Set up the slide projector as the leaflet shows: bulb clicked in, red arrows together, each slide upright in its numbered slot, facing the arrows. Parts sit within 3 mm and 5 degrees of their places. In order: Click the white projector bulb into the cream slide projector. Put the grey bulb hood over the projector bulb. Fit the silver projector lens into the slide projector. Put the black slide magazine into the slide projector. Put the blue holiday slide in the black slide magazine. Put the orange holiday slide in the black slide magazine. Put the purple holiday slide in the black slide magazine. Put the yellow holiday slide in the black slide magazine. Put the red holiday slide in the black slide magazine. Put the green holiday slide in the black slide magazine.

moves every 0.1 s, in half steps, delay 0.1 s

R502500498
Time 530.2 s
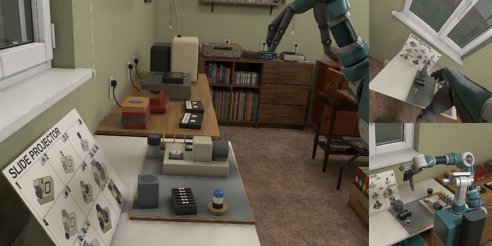C518 R563516451500600500401500515096t515488623i521606624m504606625r487607622l472604602e597480529

hold
Ri501500500r500489501l500498501
Ri502500500m501500500r500458494l502476507
Ri502500500m502500500r502437467l506446496
Rm502500500r503450448l507439468
Rl505462455
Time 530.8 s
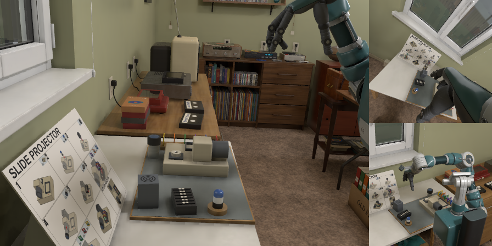C518 R563516451500600500401500515096t515488623i523605624m505606625r488562613l474576609e596480529

Rl501489465
Rl500500486
Rr500501495l501500495
R504500498l501501497
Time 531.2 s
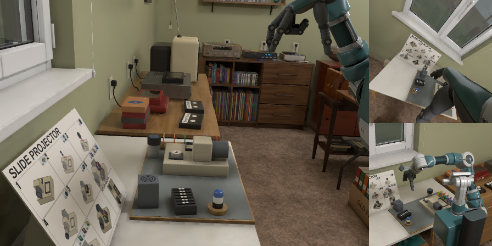C518 R563516451500600500401500515096t515488623i523606624m506606625r490539571l478538563e597480529

R506504496498498496500r500500498l501501499
R511512489493498490500r500500499l500501499
R515520481487496485500e486510507
R522526472480494477500e485512509
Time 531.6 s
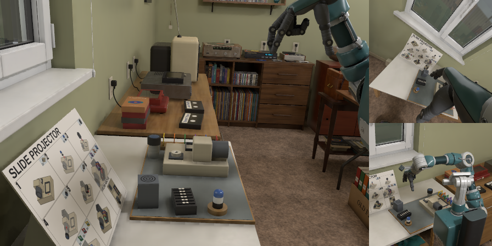C518 R563517450503600498401503514096t515488623i523606624m506606625r490540567l479539561e595480530

R532528464474494470500e479516511
R539528455467494464500e475520514
R547524449463494458500e473522516
R552514442457496453500e471526518
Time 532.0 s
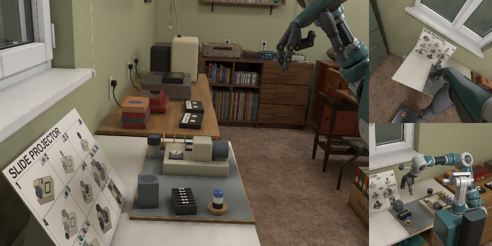C518 R570522443522596481403524508096t515488623i523606624m506606625r490540566l479539560e592483532

R558502438452500447500e467530518
R560486438448504439500e465534522
R558468438443508432500e464538525
R550448440441514426500e464542527
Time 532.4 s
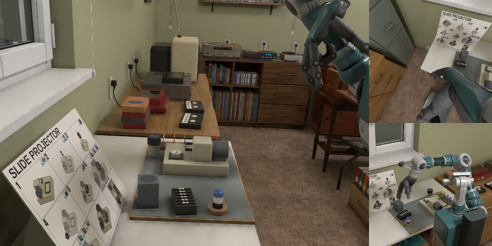C518 R581523430552572454418556494096t515488623i523606624m506606625r490540566l479539560e586488535

R538428445440520418500e462548525
R519412453442524410500e462552527
R492400464443530404500e462556527
R458396477445536398500e462560529
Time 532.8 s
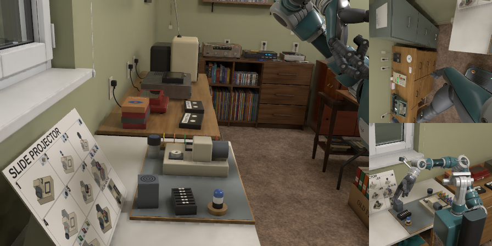C518 R590507418568512428455585472096t515488623i523606624m506606625r490540566l479539560e579497540

R423402491450540391500e464562531
R392420503454544387500e466566528
R363444517462546382500e470568528
R342478531468548378500e472572528
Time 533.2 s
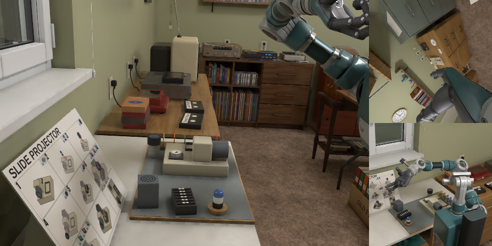C518 R574485415530445422508583445096t515488623i523606624m506606625r490540566l479539560e572508545

R330520542474550378500
R331564550480550377500
R344604557488548377500e482574525
R364638561494546376500e486572525
